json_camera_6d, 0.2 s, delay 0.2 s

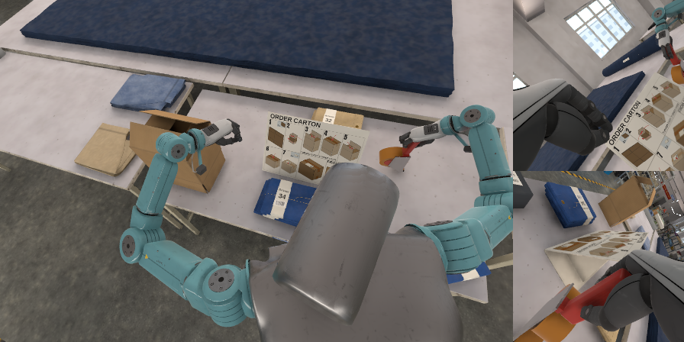R 585 -98 957, 13 28 95, -99 -5 15, 16, tips 18 32 124, 19 62 125, 4 63 125. L -64 -105 823, 45 15 88, -62 76 19, 0, tips 14 -43 122, 23 -50 125, 4 -50 125. Base. Camera 1850, -11 -49 -87
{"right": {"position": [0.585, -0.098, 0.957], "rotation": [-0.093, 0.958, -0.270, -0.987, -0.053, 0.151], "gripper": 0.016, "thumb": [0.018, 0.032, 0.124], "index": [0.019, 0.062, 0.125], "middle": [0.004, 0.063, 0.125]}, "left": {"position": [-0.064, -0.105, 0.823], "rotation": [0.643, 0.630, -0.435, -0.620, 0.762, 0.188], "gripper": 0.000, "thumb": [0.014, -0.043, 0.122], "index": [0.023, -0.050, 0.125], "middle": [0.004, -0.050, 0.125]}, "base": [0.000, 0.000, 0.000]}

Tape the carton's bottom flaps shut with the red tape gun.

{"right": {"position": [0.587, -0.152, 0.944], "rotation": [-0.123, 0.895, -0.429, -0.986, -0.063, 0.152], "gripper": 0.001, "thumb": [0.020, 0.063, 0.110], "index": [0.020, 0.041, 0.116], "middle": [0.004, 0.051, 0.120]}, "left": {"position": [-0.064, -0.105, 0.823], "rotation": [0.643, 0.630, -0.435, -0.619, 0.762, 0.188], "gripper": 0.000, "thumb": [0.014, -0.044, 0.122], "index": [0.022, -0.049, 0.125], "middle": [0.004, -0.049, 0.125]}, "base": [0.000, 0.000, 0.000]}
